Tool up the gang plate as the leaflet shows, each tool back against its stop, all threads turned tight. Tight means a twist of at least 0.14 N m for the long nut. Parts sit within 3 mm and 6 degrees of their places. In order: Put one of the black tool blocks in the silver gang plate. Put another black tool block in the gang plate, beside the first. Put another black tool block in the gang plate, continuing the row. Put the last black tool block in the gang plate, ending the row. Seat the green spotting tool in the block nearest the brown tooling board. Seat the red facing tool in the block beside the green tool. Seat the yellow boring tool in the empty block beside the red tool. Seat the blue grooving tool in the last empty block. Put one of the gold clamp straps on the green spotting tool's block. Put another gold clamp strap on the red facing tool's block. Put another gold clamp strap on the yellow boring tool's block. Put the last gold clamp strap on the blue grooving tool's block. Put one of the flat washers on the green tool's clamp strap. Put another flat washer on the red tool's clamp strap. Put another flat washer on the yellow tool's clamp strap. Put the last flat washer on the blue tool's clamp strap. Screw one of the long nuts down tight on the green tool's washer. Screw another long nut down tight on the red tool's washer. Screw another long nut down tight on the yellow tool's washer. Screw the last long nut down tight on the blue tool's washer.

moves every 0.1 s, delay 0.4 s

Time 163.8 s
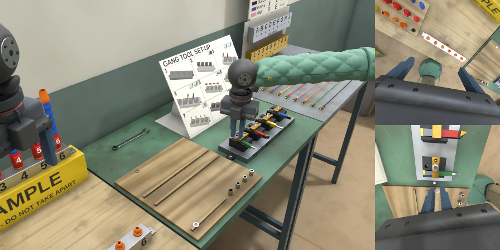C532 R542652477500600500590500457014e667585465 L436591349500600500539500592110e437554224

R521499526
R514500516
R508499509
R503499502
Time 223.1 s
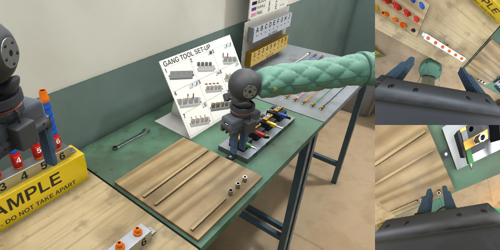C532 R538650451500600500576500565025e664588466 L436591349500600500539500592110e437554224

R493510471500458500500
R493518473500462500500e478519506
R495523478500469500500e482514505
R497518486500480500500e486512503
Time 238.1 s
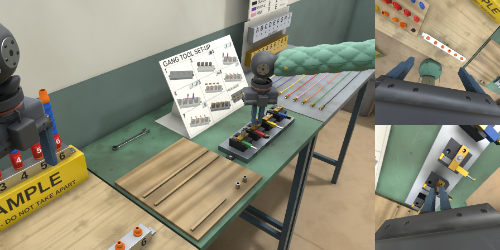C532 R561656502500600500600500496012e678575459 L436591349500600500539500592110e437554224

R501498499500553500510
R501498499500535500500
R501498499500513500500
hold
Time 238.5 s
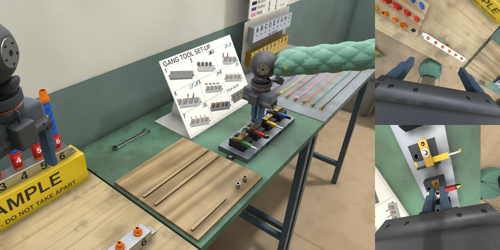C532 R561656502500600500564500423012e678575459 L436591349500600500539500592110e437554224

R501498499500500500500
hold
hold
hold
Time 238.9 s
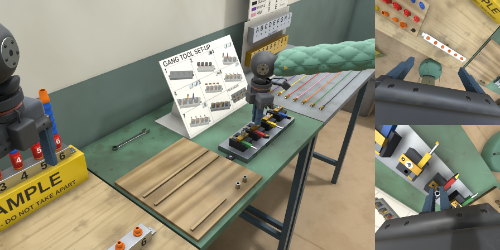C532 R561656502500600500528500404012e678575459 L436591349500600500539500592110e437554224

R500498498500477500500
R500498498500454500500e495509504
R501498499500444500500
R501498499500443500500
R501498499500443500500
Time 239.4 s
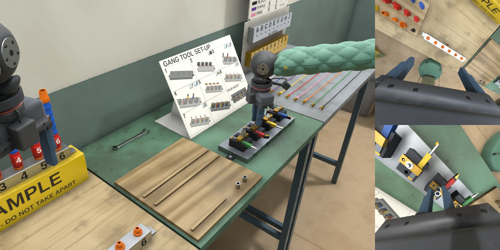C532 R561656502500600500528500404022e678575459 L436591349500600500539500592110e437554224

R500498498500443501500
R500498499500444501500
R501498499500443500500e495510504
R501498499500443500500
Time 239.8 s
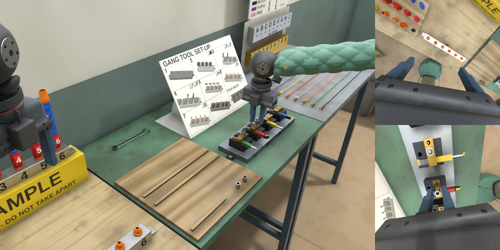C532 R561656502500600500585500447022e678575459 L436591349500600500539500592110e437554224

R500498499500443500500
R501498498500443500500
R501498498500443500500
R501498499500443501500
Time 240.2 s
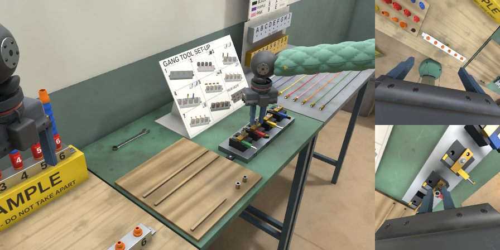C532 R561656502500600500596500528022e678575459 L436591349500600500539500592110e437554224

R500498499500444501500
R501498499500443500500e495510504
R501498499500444500500
R500498499500444500500
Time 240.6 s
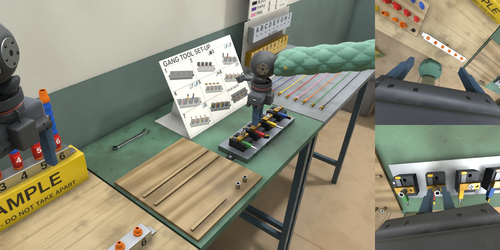C532 R561656502500600500544500590022e678575459 L436591349500600500539500592110e437554224

R500498498500443500500
R500498498500444500500
R501498499500443500500
R501498499500444500500
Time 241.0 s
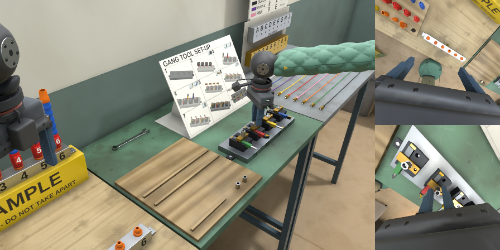C532 R561656502500600500463500593022e678576459 L436591349500600500539500592110e437554224

R501498499500444500500e494508504
R501498499500443500500
R500498498500444500500
R500498498500446500478
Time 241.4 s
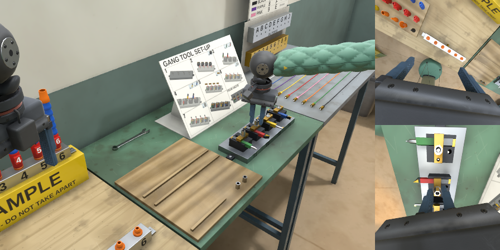C532 R561656502500600500406501535022e678576459 L436591349500600500539500592110e437554224

R501498499500462500500
R501498499500484500500
hold
R501498499500502500500
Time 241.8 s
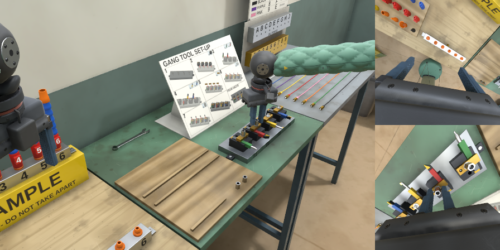C532 R561656502500600500411500455022e678576459 L436591349500600500539500592110e437554224

R501498499500519500500
R501498499500541500500e494508504
R501498499500553500500
R501498499500557500500
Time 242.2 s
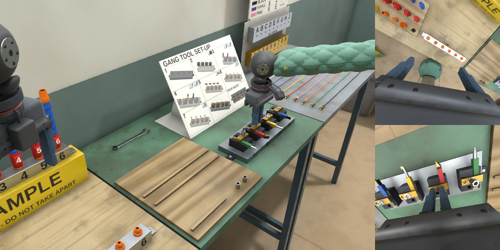C532 R561656502500600500432500427012e678576459 L436591349500600500539500592110e437554224

R501498499500557500500
R501498499500556500500
R501498499500555500500e494507504
R501498499500556500500
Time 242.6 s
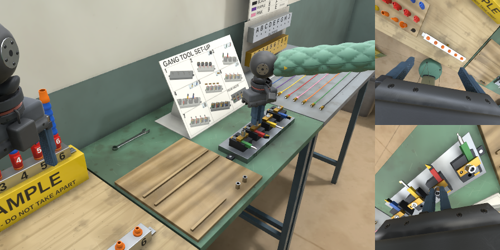C532 R561656502500600500405500468012e678576459 L436591349500600500539500592110e437554224

R501498499500556500500
R501498499500556500500
R501498499500556500500
R501498499500556500500e494508504
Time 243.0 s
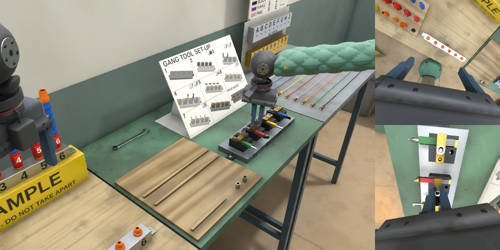C532 R561656502500600499413500549012e678576459 L436591349500600500539500592110e437554224

R501498499500557500500
R501498499500557500500
R501498499500557500500
R501498499500557500500
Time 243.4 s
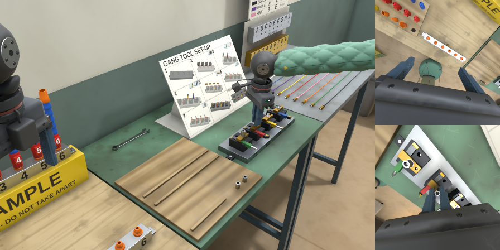C532 R561656502500600500477500597012e678575459 L436591349500600500539500592110e437554224

R501498499500557500500
R501498499500556500500e494507504
R501498499500556500500
R501498499500556500500
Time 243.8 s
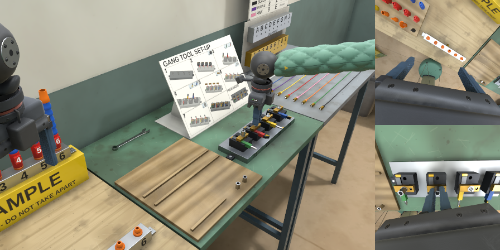C532 R561656502500600500557500582012e678575459 L436591349500600500539500592110e437554224

R501498499500557500500
R501498499500555500500
R501498499500556500500e495509504
R501498499500557500500
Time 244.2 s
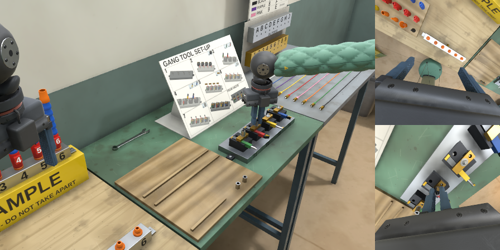C532 R561656502500600500599500514012e678575459 L436591349500600500539500592110e437554224

R501498499500557500510
R501498499500541500500
R501498499500520500500
hold
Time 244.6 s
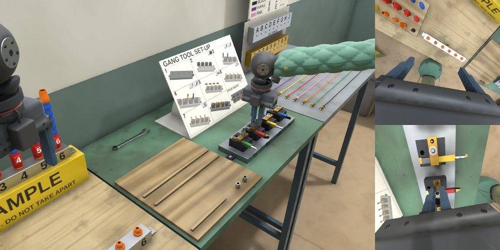C532 R561656502500600500577500436012e678575459 L436591349500600500539500592110e437554224

hold
R500498498500477500500
R500498498500455500500
R500498499500446500500
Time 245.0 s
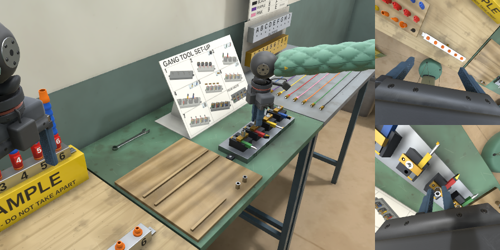C532 R561656502500600500528500404022e678575459 L436591349500600500539500592110e437554224

R501498499500445500500e494508504
R501498499500446500500
R501498499500446500500
R501498498500445500500
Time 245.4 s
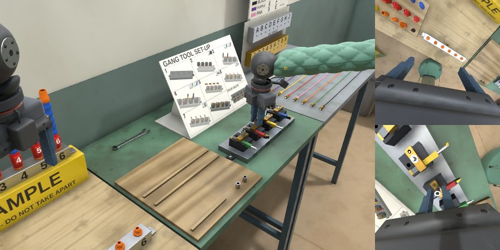C532 R561656502500600500556500417022e678575459 L436591349500600500539500592110e437554224

R500498498500445501500
R500497499500446501500e494508504
R501498499500444500500
R501498499500445500500
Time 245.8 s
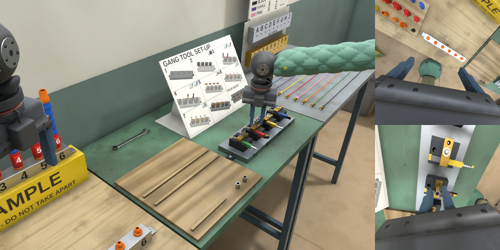C532 R561656502500600500598500483022e678575459 L436591349500600500539500592110e437554224

R501498499500446500500
R501498499500446500500
R501498498500445500500e495510504
R500498498500445501500
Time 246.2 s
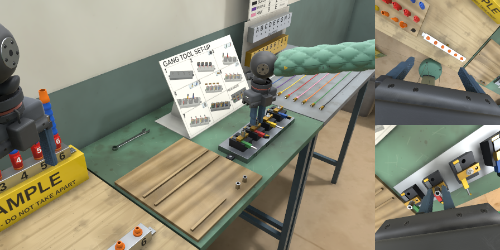C532 R561656502500600500580500560022e678576459 L436591349500600500539500592110e437554224

R500498499500446501500
R501498499500445500500
R501498499500446500500
R501498499500445500500
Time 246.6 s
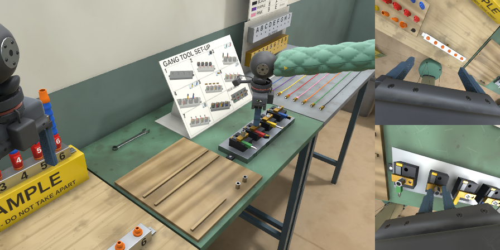C532 R561656502501600500512500599022e678576459 L436591349500600500539500592110e437554224

R501498499500445500500
R500498498500446500500
R500498498500446500500e495509504
R501498499500446500500
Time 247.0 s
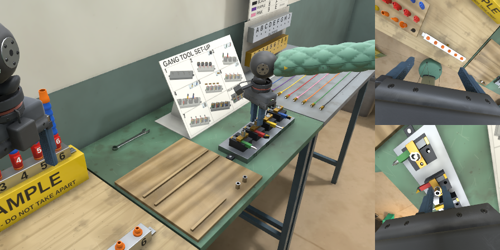C532 R561656502500600500437500578022e678576459 L436591349500600500539500592110e437554224

R501498499500446500500
R501498499500445500500
R500498499500446500478
R500498499500459500500
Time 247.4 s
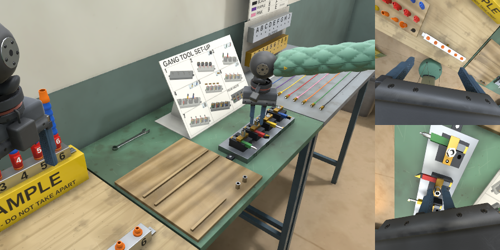C532 R561656502500600500400500508022e678576459 L436591349500600500539500592110e437554224

R501498498500481500500
hold
R501498499
R501498499500514500500
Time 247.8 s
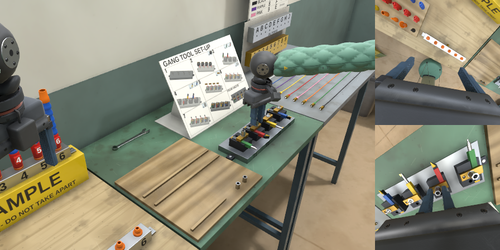C532 R561656502500600500425500434015e678576459 L436591349500600500539500592110e437554224

R501498499500536500500e494508504
R501498499500550500500
R501498499500553500500
R501498499500555500500
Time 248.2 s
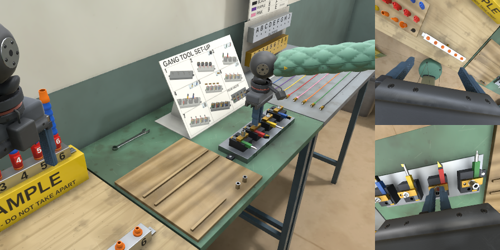C532 R561656502500600500437500422012e678576459 L436591349500600500539500592110e437554224

R501498499500554500500
R501498499500556500500e494508504
R501498499500554500500
R501498499500555500500
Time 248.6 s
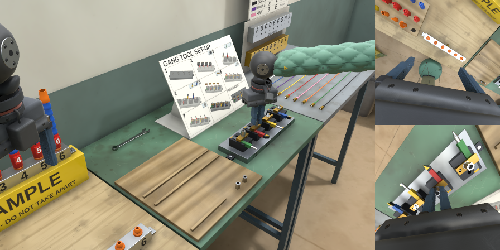C532 R561656502500600500403500476012e678576459 L436591349500600500539500592110e437554224

R501498499500554500500
R501498499500555500500
R501498499500555499500
R501498499500555499500e495508504
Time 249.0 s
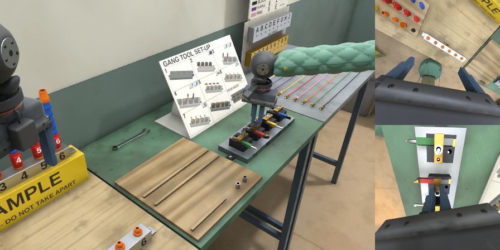C532 R561656502500600499415500553012e678576459 L436591349500600500539500592110e437554224

R501498499500554500500
R501498499500555500500
R501498499500555500500
R501498499500555500500
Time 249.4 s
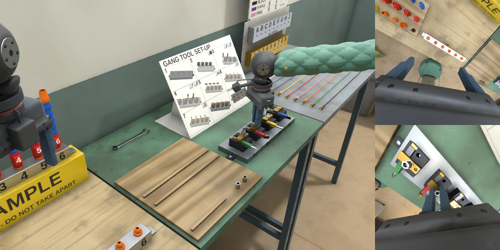C532 R561656502500600500480500598012e678575459 L436591349500600500539500592110e437554224

R501498499500555500500
R501498499500554500500e494508504
R501498499500556500500
R501498499500555500500
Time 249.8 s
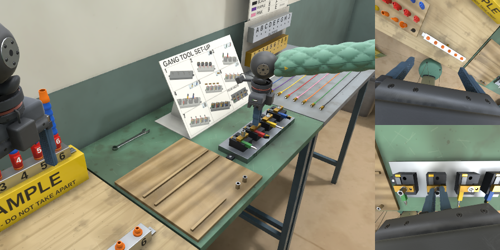C532 R561656502500600500556500583012e678575459 L436591349500600500539500592110e437554224

R501498499500555500500
R501498499500554500500
R501498499500554500500e495509504
R501498499500555500500
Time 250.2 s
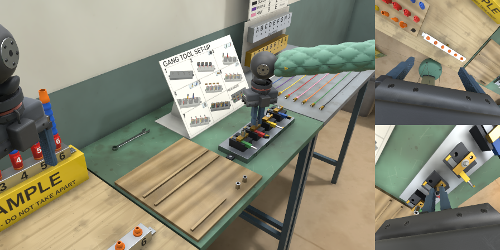C532 R561656502500600500599500517012e678575459 L436591349500600500539500592110e437555224

R501498499500554500500
R501498499500548500510
R501498499500528500500
hold
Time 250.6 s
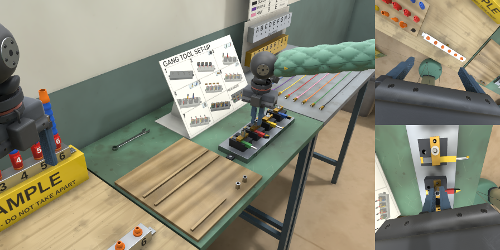C532 R561656502500600500580500440012e678575459 L436591349500600500539500592110e437554224

R500498498500501500500
hold
hold
R501498499500477500500
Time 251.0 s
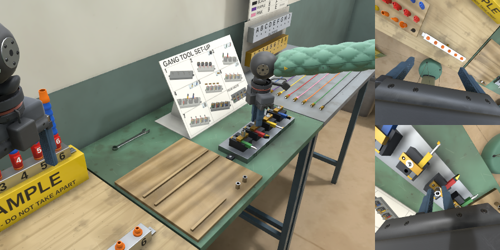C532 R561656502500600500529500404022e678575459 L436591349500600500539500592110e437554224

R501498499500455500500
R501498499500446500500
R500498499500445500500
R500498499500445500500e495509504
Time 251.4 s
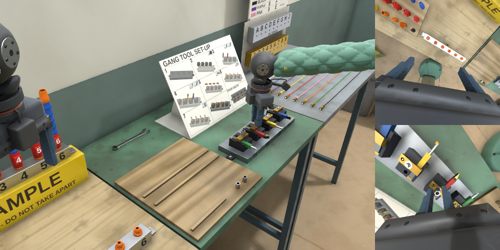C532 R561656502500600500528500404022e678575459 L436591349500600500539500592110e437554224

R501498499500445501500
R501498499500446501500
R501498498500445500500
R500498498500446500500
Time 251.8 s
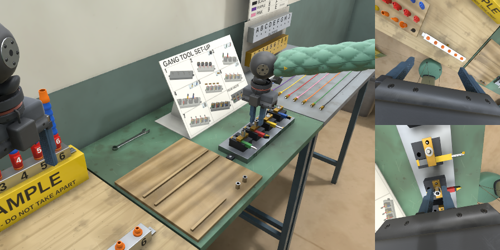C532 R561656502500600500584500446022e678575459 L436591349500600500539500592110e437554224

R500498499500446500500e495509504
R501498499501446500500
R501498499500444500500
R501498498500445500500
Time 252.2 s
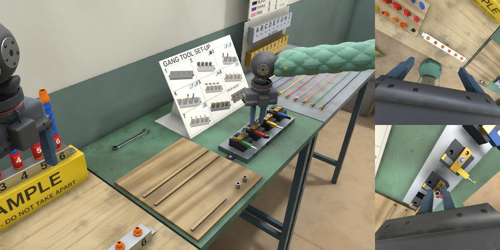C532 R561656502500600500597500524022e678575459 L436591349500600500539500592110e437554224

R500498498500445501500
R501498499500446500500
R501498499500445500500e494509504
R501498499500445500500
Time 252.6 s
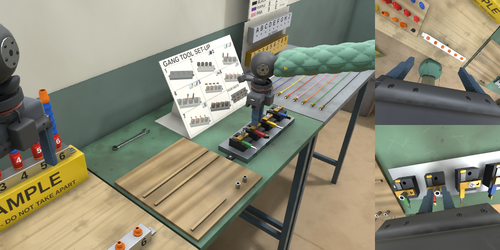C532 R561656502500600500550500586022e678576459 L436591349500600500539500592110e437554224

R500498499500446500500
R501498499500445500500
R501498498500446500500
R501498498500445500500
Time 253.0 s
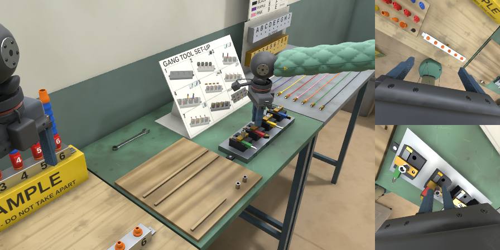C532 R561656502500600500472500596022e678576459 L436591349500600500539500592110e437554224

R500498499500446500500e495509504
R500498499500445500500
R500498499500445500500
R501498499500445500500
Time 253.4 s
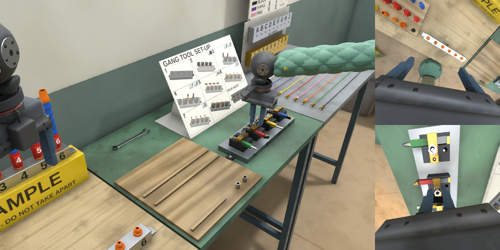C532 R561656502500600500411500546022e678576459 L436591349500600500539500592110e437554224

R501498499500445500478
R501498498500459500500
R501498498500481500500
hold
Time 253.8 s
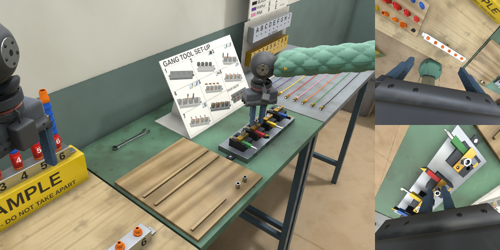C532 R561656502500600500405500469022e678576459 L436591349500600500539500592110e437554224

hold
R501498499500515500500
R501498499500537500500e495510504
R501498499500551500500
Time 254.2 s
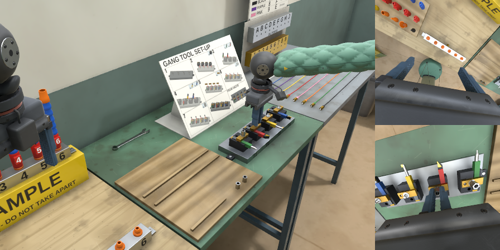C532 R561656502500600500437500422012e678576459 L436591349500600500539500592110e437554224

R501498499500554500500
R501498499500555500500
R501498499500555500500
R501498499500555500500
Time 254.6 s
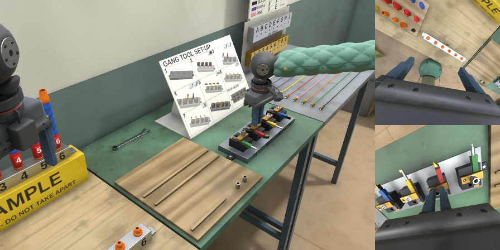C532 R561656502500600500420500440012e678577459 L436591349500600500539500592110e437554223

R501498499500555500500
R501498499500555500500
R501498499500556499500e495509504
R501498499500556499500
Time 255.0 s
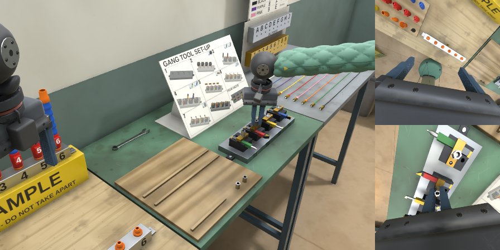C532 R561656502500600500401500516012e678576459 L436591349500600500539500592110e437554224

R501498499500556500500
R501498499500556500500
R501498499500556500500
R501498499500555500500
